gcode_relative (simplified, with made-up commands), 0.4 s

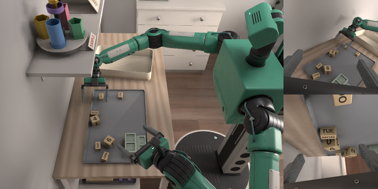R 768 -76 86, 0 72 -69, -99 -8 -8, 110. L 570 310 335, 62 -72 -30, -75 -66 1, 110. Base. Camera 583 751 1060, -5 -66 -75, -100 4 4

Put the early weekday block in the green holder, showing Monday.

T1 G91 G1 X11.1 Y0.1 Z-1.2 A-1.1 B3.8 C-3.7 S110.0
